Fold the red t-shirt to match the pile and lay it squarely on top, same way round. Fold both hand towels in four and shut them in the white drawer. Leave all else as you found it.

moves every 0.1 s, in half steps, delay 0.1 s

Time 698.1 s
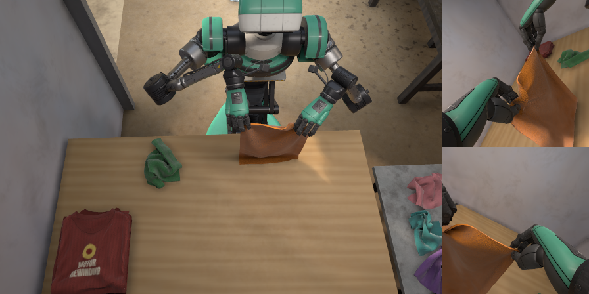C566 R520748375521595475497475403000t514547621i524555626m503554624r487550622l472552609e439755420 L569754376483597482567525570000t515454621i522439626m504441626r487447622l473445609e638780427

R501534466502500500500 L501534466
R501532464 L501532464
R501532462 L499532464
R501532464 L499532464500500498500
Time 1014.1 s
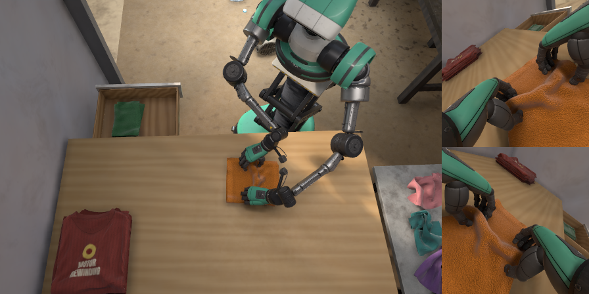C566 R534840373501599484403497477053t516513624i521581626m504580625r488581622l473582609e514783459 L535840340499599516599504486027t516469622i521430624m505425625r488427622l472427609e624789378

Rt499500500i499498499m500499500r500499500l500499500 Lt500504501m499502500r500504500
Rt500507500i500497499r500494500l500495500 Lt500507501i500498500m499500500r500501500l500499500
Rt501516499i500493500m500496500 L503512497t499511501i500495500m500498500r500496500l500494500
Rt501523497i500491499m500494499 Lt499513501i500493500m500496500r500492500l500491500
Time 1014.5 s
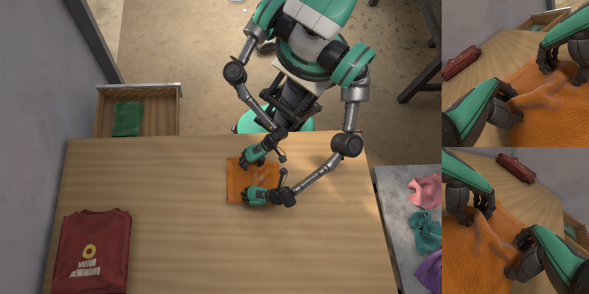C566 R534840373501599484403498477048t516515624i521578625m504579625r487578622l473578609e514783459 L535840340499599516599504486031t516473623i521427625m504426624r488429622l472427609e624789378

R499510501t501520497i500490499m500493499r500495500l500497500 Lt499512501i500494500m500496501r500492500l500492500
R499510501t500509498m500493499r500493500l500495500 L503510497t499512501i500496500m499496501r500493500
R500510500t499500500m500495500r500492500l500493500 Lt499512501l500499500
Rt499496502i500499501m500496501r500493500l500494500 Lt499511501
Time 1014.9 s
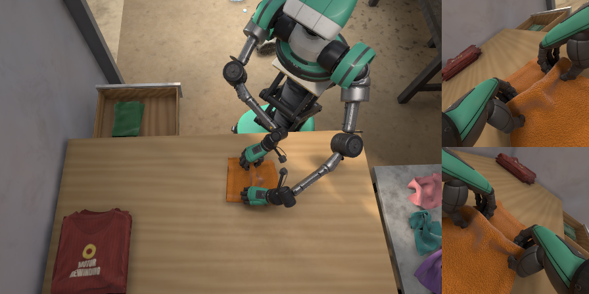C566 R534841373501599484403497477024t517532622i521569624m504572624r488572622l472572609e514784459 L535840340499599516599503486045t515482624i521422625m504422625r488421622l472419609e624789378

R503512500t499496502 Lt499504501i500502500m500501501r500501500l500502500
Rt499494502i500502501m500500501r500499500l500501500 L503510497t500495500m500501500r500506500l500506500
Rt499490501i500505500m500503500r500504500l500506500 Lt500487499i500506500m500503500
Rt499488501i500507500m499505500r500507500l500509500 Lt501480496i500508499m500504499
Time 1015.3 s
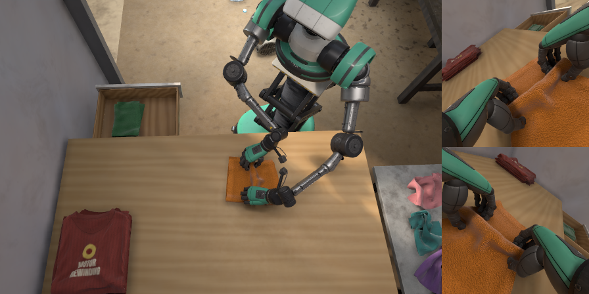C566 R534841373501599484403497476030t516527623i521571625m504573624r488571621l472573609e514784459 L536840340499599516599503486037t516477624i521426625m504423625r488425622l472425609e624789378

R501510501t499488501i500506500m499505501r500507500 Lt501484497i500507499m500505499r500504500l500502500
Rt499489501i500505500r500506500 Lt500493499m500504500r500505500l500504500
Rt499490501i500504500m500503501r499505500 Lt499502501m500504500r500506500l500504500
R499512501t499492501 Lt499504502i500500501l500504500
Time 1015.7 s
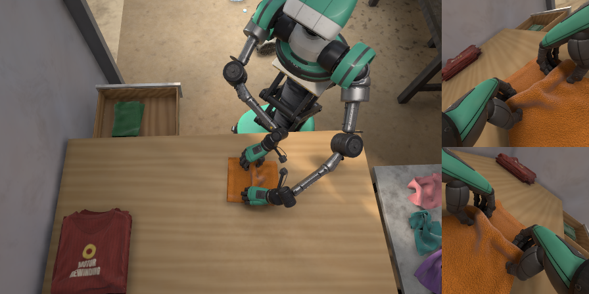C566 R534840373501599484403497477042t516519624i521576625m504576625r488576621l472578609e514784459 L535840340499599516599504486023t516467622i521431624m505427624r488429622l472428609e624789378

Rt499498501i500499501m500499501r500500501l500498500 L503510497t499504501r500504500
Rt500506500i500497500m500499500r500495501l500495500 Lt499506501i500499500m499500500r500501500l500499500
Rt500514498i500494499m500497500 Lt499509501i500497500m499499501r500498500l500496500
R500512500t501521495i500490498m500495499r500495500 Lt499511502i500495501m500498501r500495500l500494500
Rt500516496m500495499r500496500l500498500 Lt499511502i500496501m500498501l500495500
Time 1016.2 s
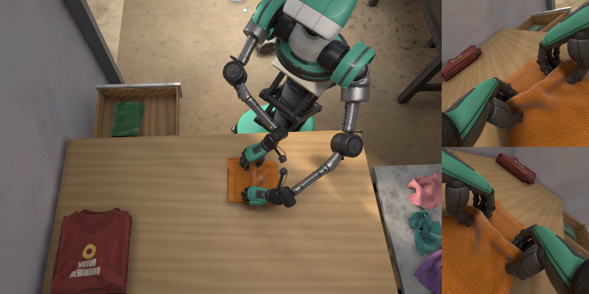C566 R534840373501599484403497476033t516526623i521573625m504575625r488574622l472574609e514784459 L535840340499599516599504486028t515472623i521429625m504428625r488429622l472427609e624789378

Rt500505499i500496500m500496500r500495500l500497500 Lt499510501i500497500m500498501r500495500
Rt499497502i500499501r500495500l500496500 Lt499510501m499498501
Rt499494503i500500501r500495500 Lt499510501i500498500m499498501r499497500
Rl500497500 Lt500504501i500499500m499499500r499501500l500502500
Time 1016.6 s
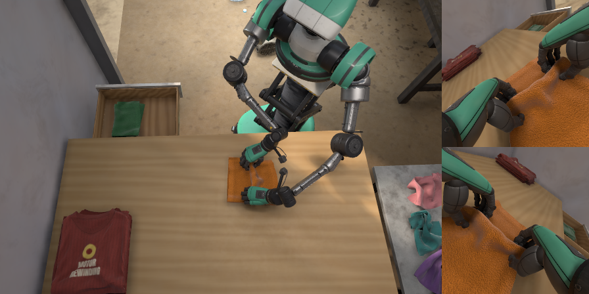C566 R534841373500599484403497476021t516533622i521568625m505571624r488570622l472570609e514784459 L535840340499599516599503486037t515479624i521426625m504427625r488425621l472424609e624789378

Rt499495501i500502500r500498500l500500501 Lt500496500i500503500m500501500r500506500l500506500
R501512501t499492501i500503500m499501501r500501500l500503500 L503510497t501489498i500506499m500503499
Rt499490502i500504501r500503500l500506500 Lt501483496i500509498m500504499r500505500
Rt500490502r500504500 Lt501487497i500506499r500503500
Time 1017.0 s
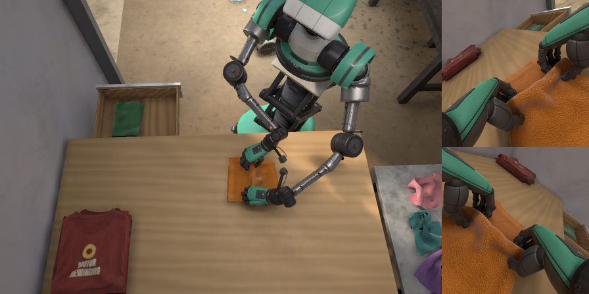C566 R534840373501599484403497476027t515529623i521570625m504571625r488570622l472572609e514784459 L535840340499599516599503486025t516470622i521431624m504429624r488430621l472429609e624789378

Rt500490501i500503500 Lt500496499i500502500r500503500l500502500
Rt499491501m500501501 Lt499502502m500502501r500504500l500503500
Rt499491501r499503500 L503510497t499504502i500499501r500504500
Rt499497501i500499501m500499501r499500500l500498500 Lt499504502
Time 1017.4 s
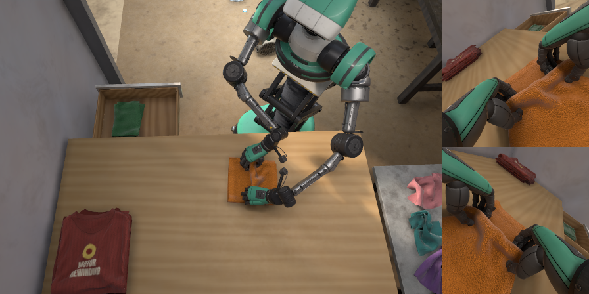C566 R534840373501599484403497477034t516523624i521572625m504572625r488572621l472575609e514784459 L535840340499599516599504486020t516467623i521433625m504430625r488433622l472432609e624789378

R501510501t500505499i500497500m500499500r500496500l500494500 Lt499505501i500499500r500501500l500499500
Rt500513497i500494499m500497499r500495500 L503512497t499508501i500498500m500500501r500498500l500497500
R500512500t501518496i500491498m500495499r500495500l500496500 Lt499509501m500499500r500497500l500495500
Rt501515496 Lt499507502i500500501m499501501r500499500l500498500
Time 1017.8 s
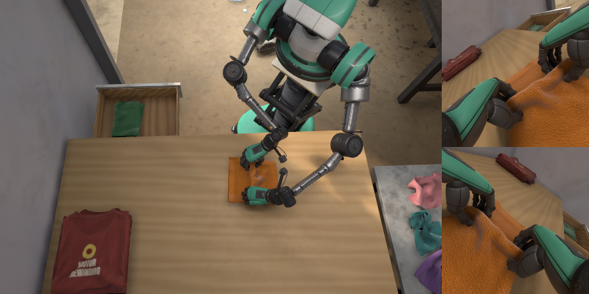C566 R534841373501599484403497477020t516534622i521567625m505569624r488568621l472569609e514784459 L535840340499599516599504486024t516470623i521431625m505431625r488432621l473429609e624789378

Rt501510497i500493498m500495499r500496500l500498500 Lt499504501i500499500m499500500r500501500l500501500
R501510501t500504499i500495499m500496500r500496500l500497500 L503510497t500498500i500502500m500501500r500504500l500505500
Rt499499501i499498500m499498500 Lt500493499i500504499m500502500l500505500
R501512501t499500501i499498500m499498500r500497500l500498500 Lt501491498i500505499m500503500
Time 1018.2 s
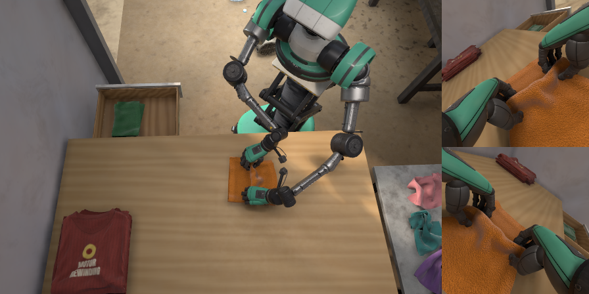C566 R534841373501599484403497476013t516537621i521564624m504567624r488566621l472566609e514784459 L535840340499599516599503486022t515470623i521433625m504431625r488434622l472433609e624789378

Rt500503500i500497500m500497500r500497500l500498500 Lt501486496i500507498m500504499r500503500
Rt500505499i500495499m500496500r500496500 Lt501486496i500507498m500505499r500503500l500501500
Rt500510497i500493498m500495499l500498500 Lt501488496i500506499l500501500
Rt500511496i500492498m500494499r500496499 Lt501489496i500506499m500505499r500503500l500502500
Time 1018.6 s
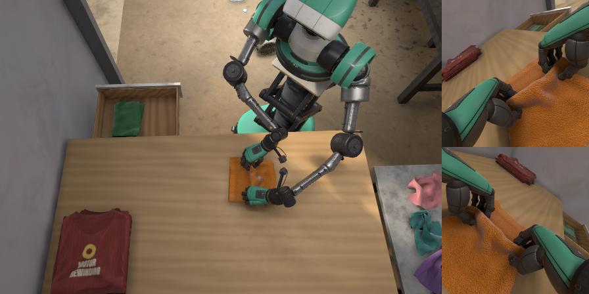C566 R534841373501599484403497476010t517538622i521562625m504565624r487563621l472562609e514784459 L535840340499599516599504486011t516462622i521438624m505435624r488436622l472436609e624789378

Rt500511496r500497499l500498500 Lt501489496r500503500
Rt500511496i499492498 Li499506498m500505499r500504500l500502500
Rm500495499 Lt501488496
Rt500512496
Ri500492498 L504512496i500506499m500504499l500501500
Rm500494499l500499500 Lm500505499
L504510496i500507498r500504499
Ri499491497 Lt501487495l500501500
Rt500513495
R503512503
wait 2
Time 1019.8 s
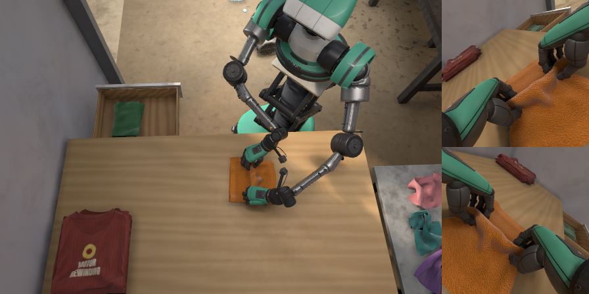C566 R534840373501599484403497476009t516539622i521562625m504564625r487563621l472561609e514784459 L535840340499599516599504486009t516462622i521439624m505436624r488439622l473439609e624790378

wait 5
R503508503 L503508494
R503504503503502497500 L503506494500500494500
R501498504m500494498l500499500 L503498494
R501492504 L503492494
R500486503 L503486494i500507498
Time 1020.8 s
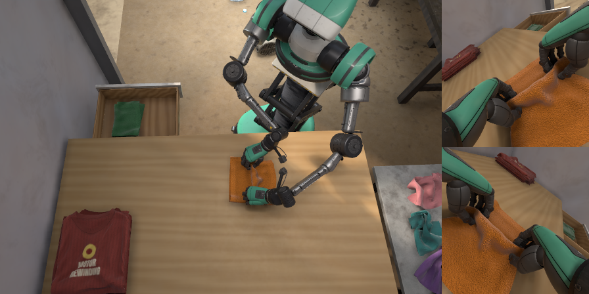C566 R534840373501599485403498477009t516539622i521562625m504564625r487562621l472560609e513783459 L535839340501599516599502485009t516462622i521439624m505437624r488440621l473439609e624789377

R500482503m500494498 L502482496m500504499r500502499
R500480503 L501480499
R501480504 L501478499t501487495l500501500
R500480503 L502478496
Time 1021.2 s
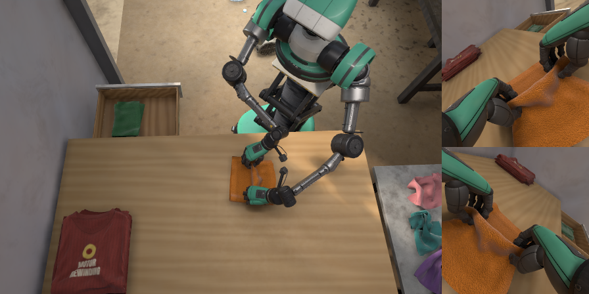C566 R534836373502599485403498477008t516539622i520562625m504562625r487562621l472560609e513782459 L536836340501599516599501485008t516461622i521439624m505438624r488441621l473439609e624788377

R500480503 L502478496i499508498
R500480503 L500478497
R500480503i500490497 L500478497
R500480503e493484498 L502478496t501486495m500504499
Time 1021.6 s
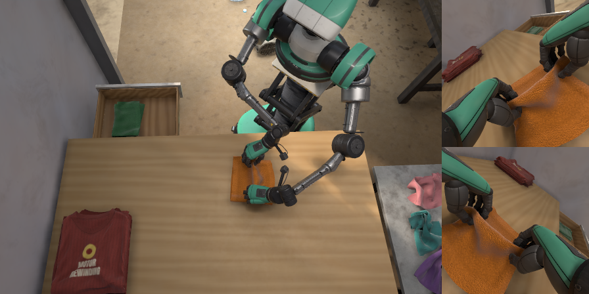C566 R534831373502599485403498477008t516539622i521562625m504562625r487562621l472560609e512781459 L536832340501599516599501485008t516461622i521439625m505438624r488441621l473440609e625787376

R500480503e492478497 L502478496
R500480503e490476495 L502478496l500501500
R500482503e492478497 L500478497i500509498
R498484504 L502482496
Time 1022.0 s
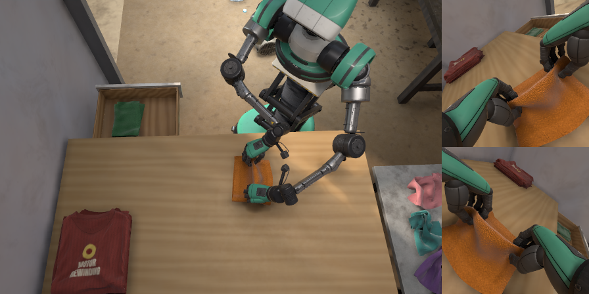C566 R534828373502599485403498477008t516539622i521562625m504562625r487562621l472560609e511777458 L536829340501599516599501485007t516461623i521439625m505439624r488441621l473440609e625786376

R498488504 L502484496t501486495i499509497
R500494503 Li499509497m500505499l500501500
L500494497t501485494
hold
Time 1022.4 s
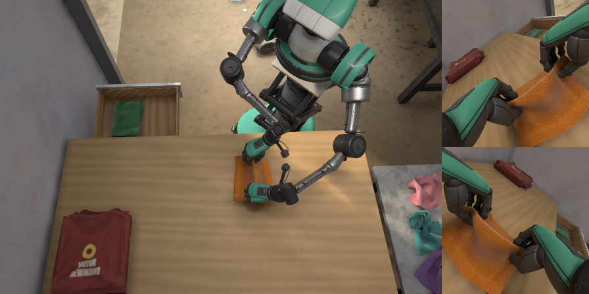C566 R534827374502599485403498477008t516539622i521562625m504562625r487562621l472560609e510776457 L536827340501599516599501485007t516461623i521439625m505439625r488441621l473441609e625785375

Li499510497
hold
R500494503 L500492497
R500486503 L500484497499500501500t501484494
R499474501e493482498 L501472499
R497464503499500501500e489466497 L503460500l500501500
